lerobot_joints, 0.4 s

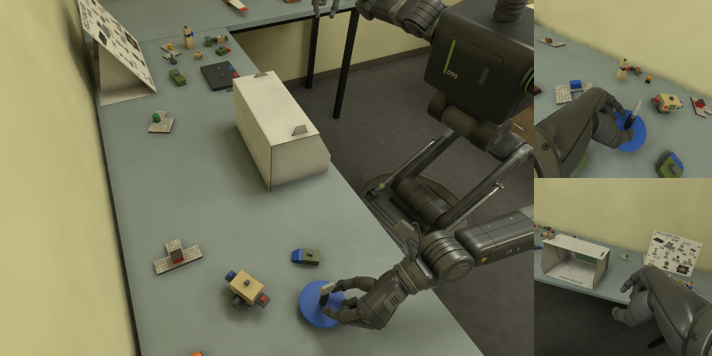R joints 144 113 -82 130 101 -86 42, 316 -402 253, 26 37 -89, 95 -24 18, 19, tips 15 23 125, 15 71 126, 6 43 74, -10 40 66, -21 39 60. L joints 90 39 -88 55 76 -24 75, 793 286 52, 44 -63 -64, -82 -58 0, 18, tips 15 -24 125, 15 -69 125, 6 -44 74, -10 -40 66, -21 -39 59. Torso joints 178. Base. Camera 1044 456 714, -34 -57 -74, -86 51 0
{"right_j1.pos": 144.1, "right_j2.pos": 113.1, "right_j3.pos": -81.9, "right_j4.pos": 130.1, "right_j5.pos": 101.2, "right_j6.pos": -86.1, "right_j7.pos": 41.7, "right_grip.pos": 20, "right_thumb_x.pos": 14.8, "right_thumb_y.pos": 23.2, "right_thumb_z.pos": 124.6, "right_index_x.pos": 15.0, "right_index_y.pos": 71.2, "right_index_z.pos": 125.7, "right_middle_x.pos": 6.3, "right_middle_y.pos": 43.4, "right_middle_z.pos": 74.2, "right_ring_x.pos": -9.9, "right_ring_y.pos": 40.1, "right_ring_z.pos": 65.8, "right_little_x.pos": -21.1, "right_little_y.pos": 39.2, "right_little_z.pos": 59.6, "left_j1.pos": 90.4, "left_j2.pos": 39.4, "left_j3.pos": -87.7, "left_j4.pos": 54.5, "left_j5.pos": 75.8, "left_j6.pos": -24.1, "left_j7.pos": 75.2, "left_grip.pos": 18, "left_thumb_x.pos": 14.9, "left_thumb_y.pos": -23.9, "left_thumb_z.pos": 124.5, "left_index_x.pos": 15.2, "left_index_y.pos": -69.5, "left_index_z.pos": 125.2, "left_middle_x.pos": 6.4, "left_middle_y.pos": -43.7, "left_middle_z.pos": 74.0, "left_ring_x.pos": -9.7, "left_ring_y.pos": -40.1, "left_ring_z.pos": 65.9, "left_little_x.pos": -21.4, "left_little_y.pos": -39.2, "left_little_z.pos": 59.3, "t1.pos": 178.1, "forward.pos": 0.0, "left.pos": 0.0, "turn_left.pos": 0.0}

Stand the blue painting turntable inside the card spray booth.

{"right_j1.pos": 144.1, "right_j2.pos": 113.1, "right_j3.pos": -82.0, "right_j4.pos": 130.1, "right_j5.pos": 101.2, "right_j6.pos": -86.1, "right_j7.pos": 41.7, "right_grip.pos": 20, "right_thumb_x.pos": 14.6, "right_thumb_y.pos": 22.7, "right_thumb_z.pos": 124.4, "right_index_x.pos": 15.2, "right_index_y.pos": 71.6, "right_index_z.pos": 125.8, "right_middle_x.pos": 6.2, "right_middle_y.pos": 43.5, "right_middle_z.pos": 74.1, "right_ring_x.pos": -10.3, "right_ring_y.pos": 40.2, "right_ring_z.pos": 65.5, "right_little_x.pos": -21.1, "right_little_y.pos": 38.8, "right_little_z.pos": 59.3, "left_j1.pos": 90.0, "left_j2.pos": 37.9, "left_j3.pos": -87.7, "left_j4.pos": 53.0, "left_j5.pos": 75.3, "left_j6.pos": -23.7, "left_j7.pos": 75.6, "left_grip.pos": 18, "left_thumb_x.pos": 14.7, "left_thumb_y.pos": -23.7, "left_thumb_z.pos": 124.5, "left_index_x.pos": 15.2, "left_index_y.pos": -69.7, "left_index_z.pos": 125.5, "left_middle_x.pos": 6.5, "left_middle_y.pos": -43.7, "left_middle_z.pos": 73.2, "left_ring_x.pos": -9.8, "left_ring_y.pos": -40.1, "left_ring_z.pos": 65.9, "left_little_x.pos": -21.2, "left_little_y.pos": -39.2, "left_little_z.pos": 59.4, "t1.pos": 178.1, "forward.pos": 0.1, "left.pos": -0.1, "turn_left.pos": 0.0}
